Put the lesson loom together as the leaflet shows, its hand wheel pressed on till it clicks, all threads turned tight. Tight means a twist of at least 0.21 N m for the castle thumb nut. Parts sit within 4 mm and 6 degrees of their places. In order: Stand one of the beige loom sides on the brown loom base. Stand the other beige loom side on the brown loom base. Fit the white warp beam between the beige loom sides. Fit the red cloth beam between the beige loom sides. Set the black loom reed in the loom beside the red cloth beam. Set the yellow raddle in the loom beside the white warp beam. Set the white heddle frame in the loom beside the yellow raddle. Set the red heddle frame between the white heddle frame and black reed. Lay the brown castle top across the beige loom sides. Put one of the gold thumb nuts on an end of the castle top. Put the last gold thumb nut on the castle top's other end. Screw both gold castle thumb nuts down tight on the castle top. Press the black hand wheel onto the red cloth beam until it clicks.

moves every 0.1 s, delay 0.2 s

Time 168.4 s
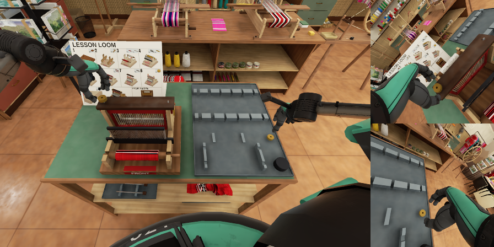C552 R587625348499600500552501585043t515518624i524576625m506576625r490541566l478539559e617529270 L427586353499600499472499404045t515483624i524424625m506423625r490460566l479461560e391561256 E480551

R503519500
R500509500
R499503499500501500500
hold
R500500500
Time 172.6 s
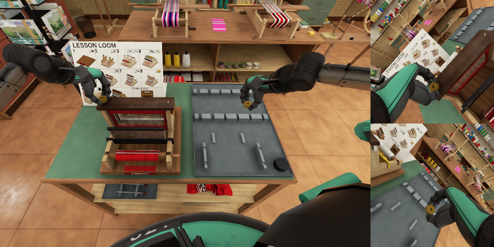C552 R550596351501600500472500596020t515530624i524566625m507565625r490542556l478541551e617528270 L427592353500600500472500404021t515472624i523436625m506435625r490457556l478458551e391564254 E480551

R466483501500481500500
R465486501500481500500
R464488500500481501500
R464491499500481501500
R463493500500482501500
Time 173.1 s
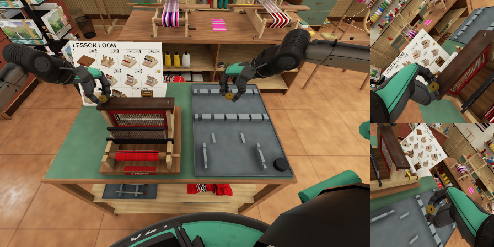C552 R532587352501600501442500581020t515530624i524566625m507565625r490542556l478541551e613529281 L427592353500600500472500404021t515472624i523436625m506435625r490457555l478458551e391564254 E480551

R461496500500482500500e482501530
R460498500500481500500
R460499500500481500500
R461501499499481501500
R461500499500481501500
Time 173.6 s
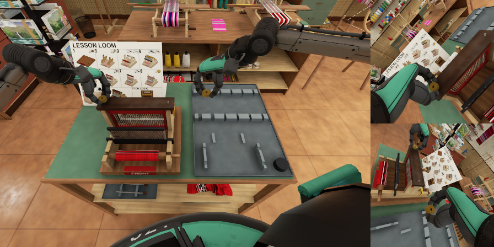C552 R512584352501600501418500557020t515530624i524566625m507565625r490542556l478541551e605530295 L427592353500600500472499404021t515472624i523436625m506435625r490457555l478458551e391564254 E480551

R461500499500481501500
R461500499500482500500
R463503499500483500500
R470506500500486501500e474504517
R478510500500490501500e482502511
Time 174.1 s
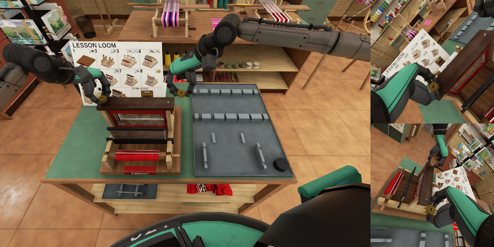C552 R492585352500600500404500527020t515530624i524566625m507565625r490542556l478541551e591532309 L427592353500600500472499404021t515472624i523436625m506435625r490457555l478458551e391564254 E480551

R488510500501494501500
R495510499
hold
R500501499500500500500
hold
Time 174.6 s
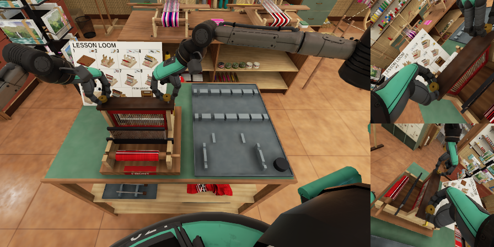C552 R482589352500600501401500510020t515530624i524566625m507565625r490542556l478541551e582534315 L427592353500600500472500404021t515472624i523436625m506435625r490457555l478458551e391564254 E480551

R500499500
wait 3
R501501500
R502502501501500500500
R503503502
R502503501
R501503501
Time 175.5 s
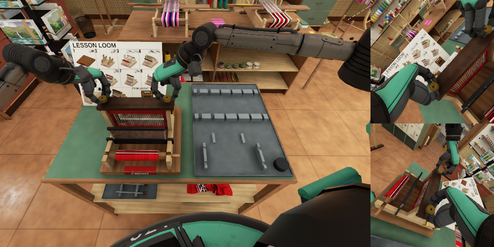C552 R482590352500600501401500510020t515530624i524566625m507565625r490542556l478541551e582534315 L427592353500600500472500404021t515472624i523436625m506435625r490457555l478458551e391564254 E480551

R500503500
R500503500
R500503500
R500500500
hold
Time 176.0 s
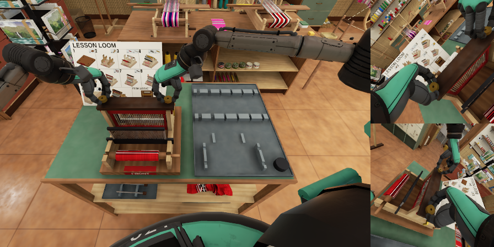C552 R483592352500600501401499510020t515530624i524566625m507565625r490542556l478541551e582535315 L427592353500600500472500404021t515472624i523436625m506435625r490457555l478458551e391564254 E480551

hold
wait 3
R500500500500502500500 L500500500500502500500
R500500499500511501500 L500500500500511500500
R499500499500522501500 L500499500500522500500
R499500499500533500500e505500497 L500500500500533500500
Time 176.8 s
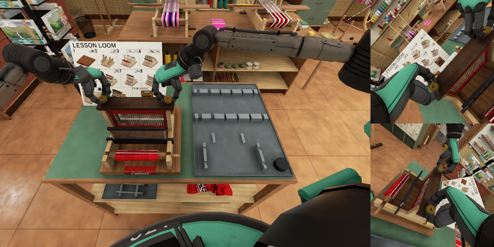C552 R483591352500600501401499513020t515530624i524566625m507565625r490542556l478541551e582535315 L427592353500600500470500405021t515472624i523436625m506435625r490457555l478458551e391564254 E480551

R499500499500539500500e502513497 L500500500500540500500
R499500499500545501500e498524498 L500500500500545500500i500505499
R500500500500551501500 L500500500500550500500t500491498i500505498m500504499
R499500500500551501500 L500500500500550500500t500490497i499506498m500505498
R499500500500543500500 L501500500500543499500
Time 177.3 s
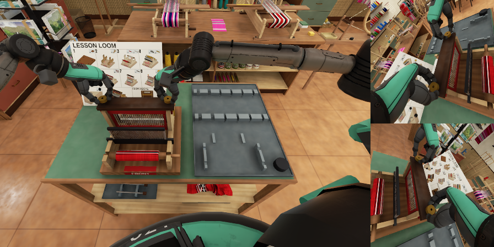C552 R482592352499600501429498570020t513530624i524566625m507565625r490542556l478541551e584539313 L427592353499600499418499443021t516472624i524437625m506435625r490457555l478458551e394560260 E480551

R500500500500530500500 L501500500500530500500t500488497m500505498
R500500500500515500500 L500500500500514500500m500505499
hold
Rt503511497i500495499m499493498r499501499l500501499 Lt500493499i500504499m500503499
L500500500500500501500
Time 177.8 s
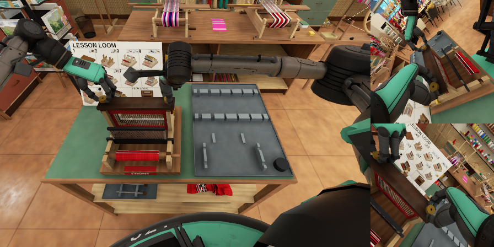C552 R482591352498600502476498597020t513530624i524565625m507565625r490542556l478541551e575544317 L427592353500600499400500493020t516472624i523437625m506436625r490457555l478458551e404552273 E480551

R500499500
R500498500
R500497500
R500497500
R500499500
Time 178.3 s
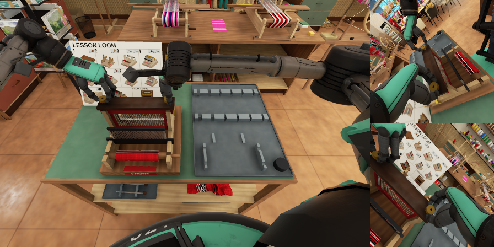C552 R482591352499600501476498597020t515530624i524566625m506565625r490543555l478542551e575544317 L427592353499600499400499493021t516472624i524437625m506436625r490457555l478458551e404551273 E480551

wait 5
R499500500500499499500t502510498i499496499m500495498 L501500500500499500500t499493498i499503499
R498500501500495499500t501504499i500498499m500498499 L501500500500496500500t500497500i500501500m500501500
R498500500500483499500t500499500i500501500m500501500 L501500500500483500500t500501500i500499500m500499500
R500500500500469499500i500502500 L500500500500469500500
R501501499500457499500t500499499i500503500m500502500 L500501499500457500500t501501500i500498500m500497500
R501500499500451500500t500498500i500503500m500503500e522487491 L499500499500451500500t501501500i500497500m500497500
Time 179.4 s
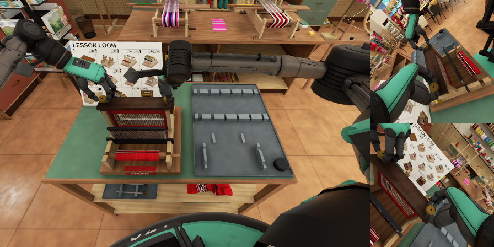C552 R482591352500600501466499594022t515528625i524565625m506565625r490543555l478542551e576544317 L427592353499600499401499483022t515474625i524437625m506436625r490457555l478458551e402553271 E480551

R501499499500450500500t500497500i500503500m500503500 L500499499501450500500t501502500i500497500m500497500
R501499500500451500500i500501500 L500499500501451500500i500497500r500501501l500500501
R501500500499452500500r500498504l501498503 L500500500500452500500t499501500i500498500m500498500r500502504l500502504
R500500501499452500500 L500500500500451499500i500498500l501503504
R500500501499451500500r500499503l500499502 L500500501500451500500r500502506l501501504
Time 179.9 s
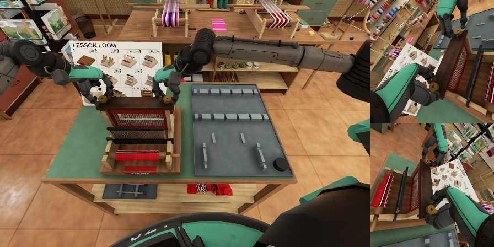C552 R482592352501600502408500539029t515525624i524569625m506569625r490543555l478542551e584539314 L427592353499600499445499416029t516476625i524433625m506432625r490457556l478458551e391562256 E480551

R500501499499447499500r500499505l500499505 L500500501500448500500r500500504l501500502
R501500499499442499500i499500501r500499505e457504516 L500500500500443500500r500500503l500500502
R501500499499441499500t500505500i499497501m500495500r500499506l501499505 L500501500499441501500t500494500i499504501m500504501r500500504l501501504
R500499500499443499500i500496500 L500500500499443501500
R500500499499456499500t500505500i500494500m500495500l501500502 L500500500499456501500t500494500i500505500m500505500
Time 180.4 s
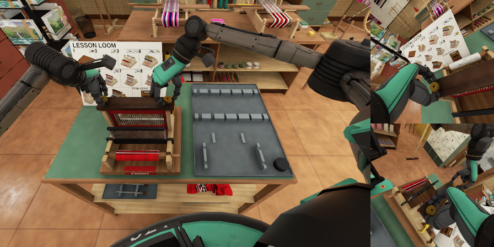C552 R483592352501600502413502451029t515524624i524569625m506569625r490540563l478539557e571542319 L427592353500600500532500405031t515476625i524431625m506431625r490459563l478460556e396566257 E480551

R500499499500477499500t500499500i500494500m501500500 L501500500499477501500t501500500i500507500m500506500l500500501
Ri500495500 L500500499i500507499m500501499
Rt499502499i500499499m500498499 L500500499499499501500t501496499i500502499m500501499
Rt500508498i499498499m500496499r500501499l500500499 Lt501489498i499502499m500502499r500500499l500500499
Rt500512497i499497498m500494498r500500497l500500497 Lt501485496i499504498m500505498r500500497l501500497
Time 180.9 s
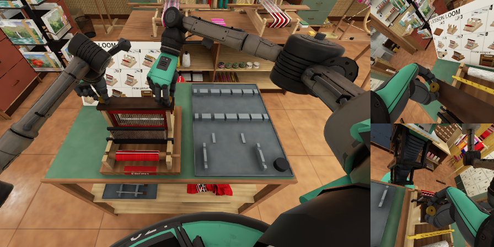C552 R483591352499600502456501410023t516526625i524563626m507566626r490540566l479539560e555542323 L427592353500600500581500441023t514475625i524437626m506436626r490459566l479461560e407567266 E480551

R500500500500504500500i499496499l501500497 L500499499499504500500t501488497e495497499
R499500501500512500500r500500497e511498499 L501499499500512500500t501490497r500500497l501499497e489497494
R499500501500525500500r500500497l501501498 L501499500500525500500i499506498r500500497l501499497
R499500501500542500500i499495499m499494498l500500498 L501499500500541499500
R500500501500554501500t501511498m499493498r500500497l500500498e551500487 L501499500500553499500r500500497l500500498
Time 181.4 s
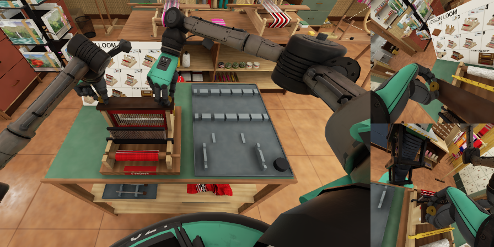C552 R483592352500600502450501413020t515529624i524563625m507565625r490540563l479539557e556542323 L427592353499600499576500436021t515471624i524436625m506436625r490460563l479461557e405567265 E480551

R500500501501559502500t501512497i499494498m499492497r500501497l500500498 L501499500500559499500t500489497m500506498l500500498
R500500501501558502500i499493498l500501498 L501499500500558499500t500488497i499508498m500507498r500499497l500500498
R500500501500553502500t499512497r500501497l500501498 L500499500501553499500t500487497l500499498
R500500501500549502500r500501498l500501498 L499499500501549499500r500499498
R499500501501547501500 L499499500500547499500m500507497
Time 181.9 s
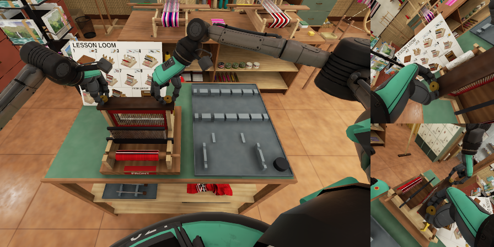C552 R482592352501600502401501484019t517529624i524562625m506565625r490541559l479540554e578541317 L427592353499600498499498400020t515471624i524436625m506436625r490459559l479460553e392565255 E480551

R499500501501548501500e505515494 L500499501500548499500i498508498r499499499l500499499
R500500501500550501500i499495499r500501499l500501499e495527497 L501500501500550499500
R500500502500552501500 L501500500500552499500
R500500502501551501500t501510497i499497499m500495498 L501500500500551499500t501490497i499505498m500505498r500499499
R499500502501541500500t500503499i500499499m500498499l500499500 L501499500500541499500t500497499i500502499m500502499r501500500
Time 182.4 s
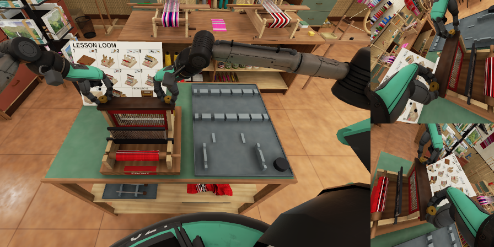C552 R482592352500600501423500564019t515529624i524561625m506565625r490542557l478541551e583544313 L427592353499600499423499436020t514471624i524437626m506436625r490458557l478459551e393560260 E480551

R499500501501526500500t501500500i500501500m500501500r500499501l500499501 L501499500500525500500t501500500i500499500m500499500
R500500500500498499500t500499500i500502500m500502500 L501499500500497501500t500501500i500498500m500498500r500501500
R501500499500473499500t501499500i500503500m500503500 L500499499500472501500t500501500i500498500m500498500
R502500499500456499500t500499500i500503500m500503500 L499500499500456500500t499502500i500497500m500497500
R502500499500448499500t499497500i500504500m500503500e522484492 L499500499500449500500t500503500i500496500m500496500e474516464
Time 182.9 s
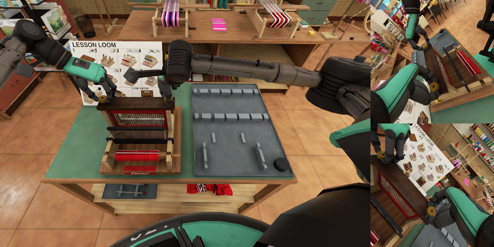C552 R482591352500600502467498594022t515526625i524563625m506566625r490541557l478541552e576549315 L428592353499600500401499484023t515474625i524435625m506435625r491458557l478459551e402553271 E480551

R501499500500447499500t499498500 L499499500500448500500i500496500m500497500r500500501l500500501
R501499501500448500500i500503500r500500502l501500501 L500499500500449500500r500501504l500500503e490515476
R500500501499449500500i500502500r500501504 L500501500500450500500l500501503
R500499501499449500500i500502500r500499505l501498505 L500501500501449500500t501500500i499500500r500501507l501502505
R500498500499448500500r500499503l500499504 L500499501501448500500l500501503
